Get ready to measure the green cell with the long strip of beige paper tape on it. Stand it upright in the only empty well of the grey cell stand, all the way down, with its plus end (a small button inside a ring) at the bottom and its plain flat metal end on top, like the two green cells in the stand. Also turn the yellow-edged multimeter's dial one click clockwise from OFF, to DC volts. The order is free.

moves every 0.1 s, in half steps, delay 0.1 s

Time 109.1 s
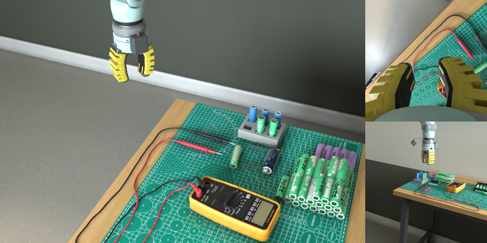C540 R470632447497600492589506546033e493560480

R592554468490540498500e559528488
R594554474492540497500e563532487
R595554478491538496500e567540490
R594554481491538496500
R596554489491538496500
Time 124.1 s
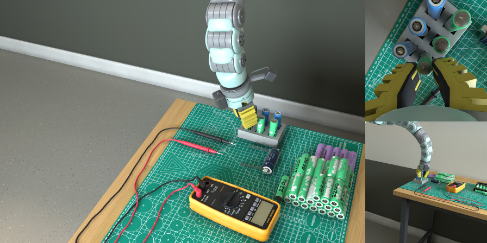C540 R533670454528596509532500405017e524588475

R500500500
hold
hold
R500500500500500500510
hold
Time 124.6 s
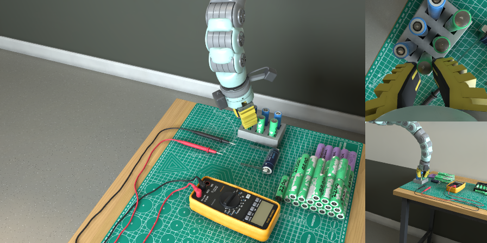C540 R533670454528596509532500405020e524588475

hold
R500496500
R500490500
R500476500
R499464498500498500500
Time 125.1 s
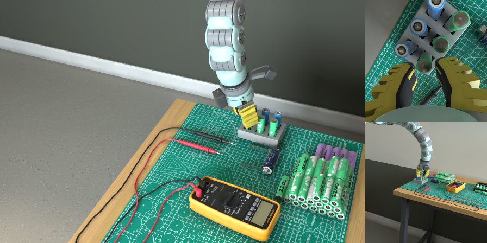C540 R533668454528596509532500405026e524587475

R501458488493476499500e492460497
R497460477484446495500
R493468474480430492500
R493478477478424493497
R494486480478424493500e505502493
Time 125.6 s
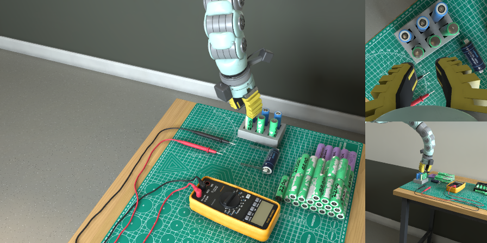C540 R532659450528596509565488425026e521579474

R494488480478424493500e512512496
R496490479480424492500e514518497
R496488475480426492500e507512492
R495488473477426494500e502508490
R494486471476424492500
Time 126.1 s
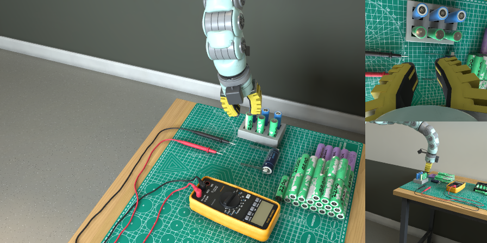C540 R530655444527596509596474487025e523581472

R492486468473426496500
R490486467468428499500
R492486468467430501500e506498503
R492486468464434505500e514504513
R491486466462436509500e515502515
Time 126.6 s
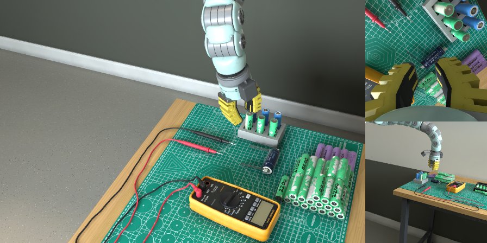C540 R528651435525597500580479556025e523581471

R491482462462434513500
R492480459460432518500
R493482461461434520500
R490478460460434523500
R490476458463434528500
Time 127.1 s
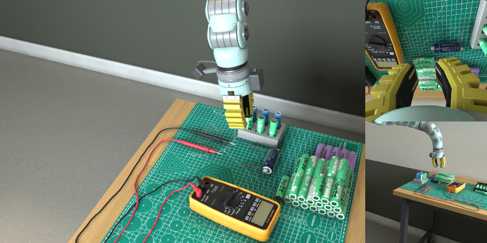C540 R526646425517596478534515593025e526580474

R491476457465436532500
R490474455466436534500e510498506
R490472455467438537500e508494503
R490470455467438542500
R491468457469440545500
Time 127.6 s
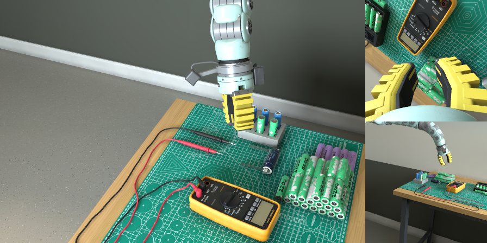C540 R523639414508589456469545584025e528580475

R487466457471442549500
R490466458474444550500
R491464457475446551500
R491466462477454550500
R493470470482464543500
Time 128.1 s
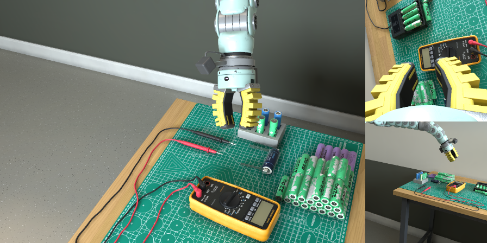C540 R521630402498577436416534543025e531582476

R494474476486472534500e494538501
R493474477489476531500e479548502
R494480480490480528500e476548497
R498482483493484522500e477534494
R499482485495486516500e477526490
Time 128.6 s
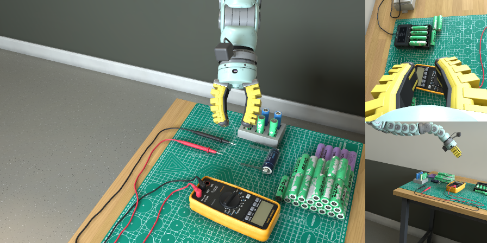C540 R519623396492567426402509518025e528592476

R496480484495488516500e476526488
R495486491495492512500e485518492
R496494497497498504500e493508499
hold
R499500498
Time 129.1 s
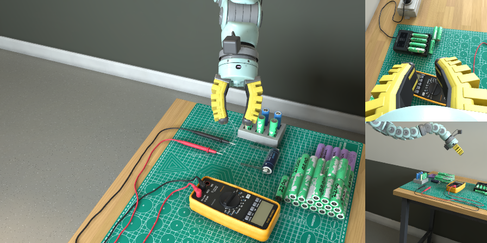C540 R519620394491564424401499512025e524597474

hold
R500506500
R500514500e498516501
R501526502e500528500
R498538501e500538500
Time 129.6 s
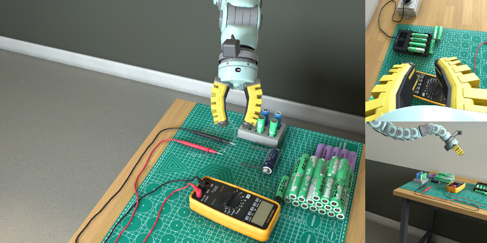C540 R519622394491564424401500512025e524599474

R500546500e500544500
R500554500e498550501
R500548500e498544501
R498536501e500534500
R502532499e502534499
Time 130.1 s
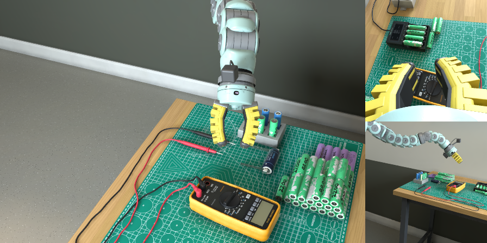C540 R519633394491564424401499512025e524610474

R502538499e502540499
R498544501e500544500
R498546501e500546500
R500546500e500546500
R500544500e500544500
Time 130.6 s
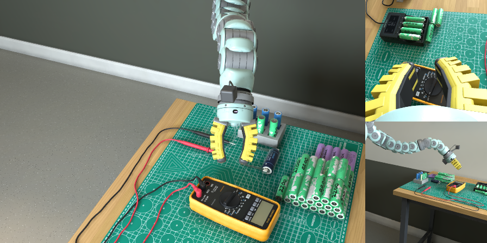C540 R519645394491564424401500512025e524621474

R500542500e500542500
R500544500e500542500
R500538500e500540500
R500540500e500542500
R500542500e500544500
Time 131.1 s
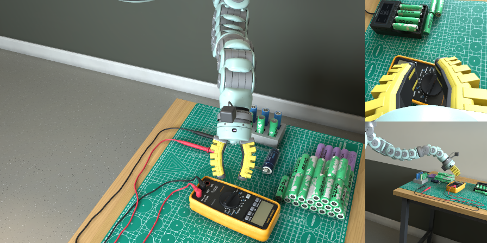C540 R519656394491564424401500512025e524632474

R500544500e500544500
R500536500e500540500
R500526500e499532498
R500514500
hold
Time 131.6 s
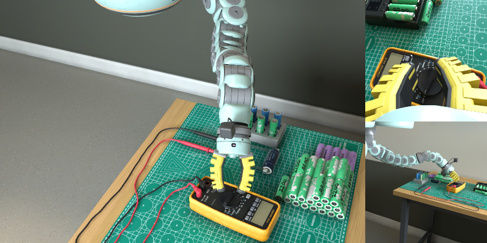C540 R519666394491564424401500512025e524643474

hold
hold
hold
R501504502
R502508504
R501510506
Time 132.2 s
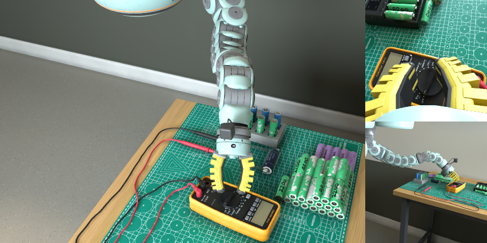C540 R519666394491564424401500512025e524644474

R500510504
R500510500
R501510497
R500510500
R501512502
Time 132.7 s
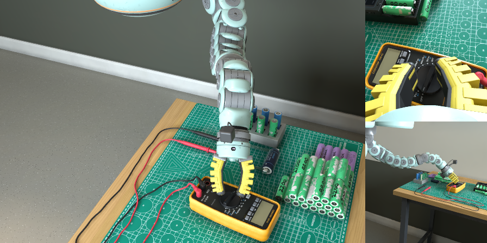C540 R519669395491564424401500512025e523646475

R500512500
R500512500
R500512500
R501512502
R500500500500500500497
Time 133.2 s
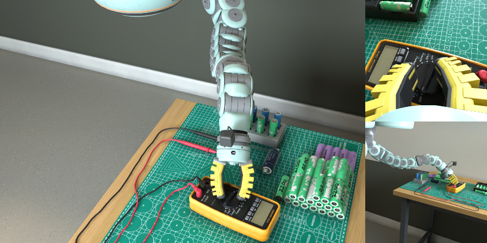C540 R519671395491564424401500512025e523647475

hold
hold
hold
hold
hold
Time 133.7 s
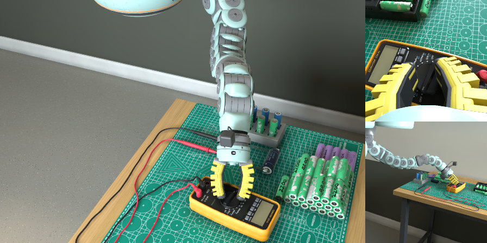C540 R519671395491564424401500512024e523647475

R499506503
R499510503
R499512503502506499500
R499510503503514501500
R498510501503524501500
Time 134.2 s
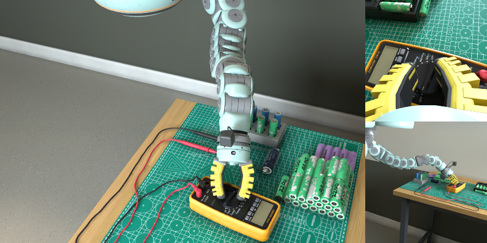C540 R519671395490563423401500513024e524648475

R498510501502532499500
R499510503500538500500
R500512504500538500500
R501512506503534501500
R501512506503526501500
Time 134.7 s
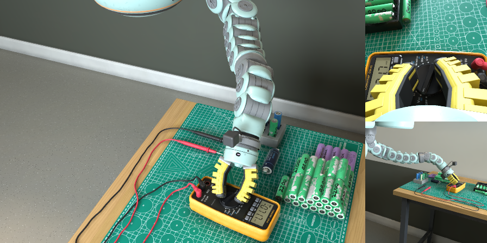C540 R519672394469563429409500540023e535640473

R501510506502514499500
hold
hold
R501500506500500500508
R501486506497500499500
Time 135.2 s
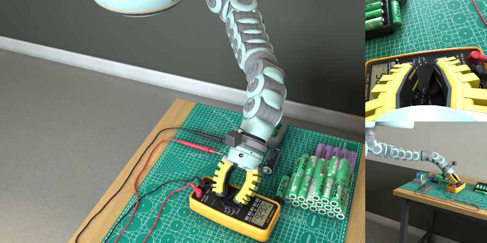C540 R519672394461563433414500551023e539637471

R501468506493500499500
R501450506491500500540
R497446513491500500540
R500442518489500501540
R499444521489500501540
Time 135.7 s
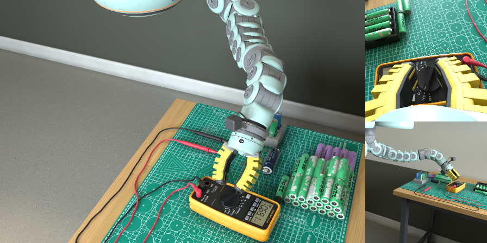C540 R519662396461560430414503551029e538639474

R499448521491502500540
R499454516493502499540
R499466512493500499532
R498482505
hold
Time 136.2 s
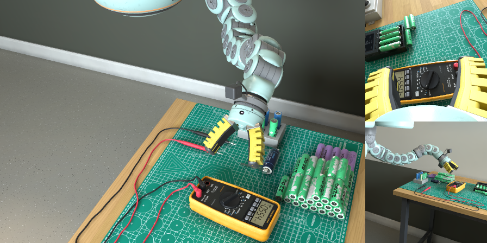C540 R519650401461554425414507550071e535640477

hold
R500500500
hold
hold
hold
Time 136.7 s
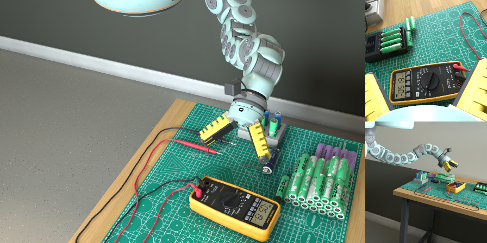C540 R519649402461553425414508550087e535640478

hold
hold
hold
hold
hold
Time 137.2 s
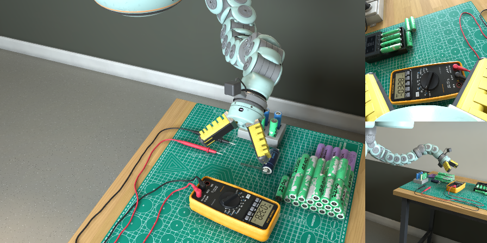C540 R519649402461553425414508550087e535640478

hold
hold
hold
hold
hold
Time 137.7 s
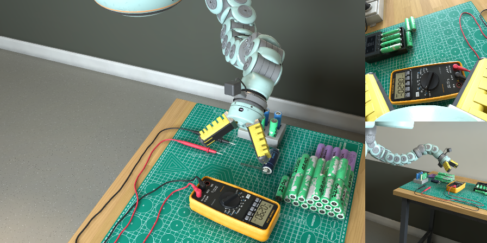C540 R519649402461553425414508550087e535640478

hold
hold
hold
hold
hold
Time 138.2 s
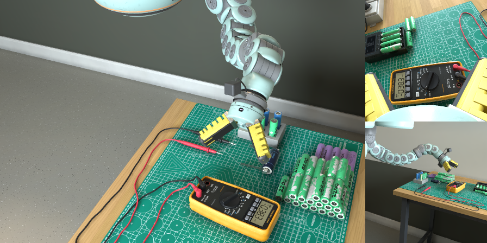C540 R519649402461553425414508550087e535640478

done
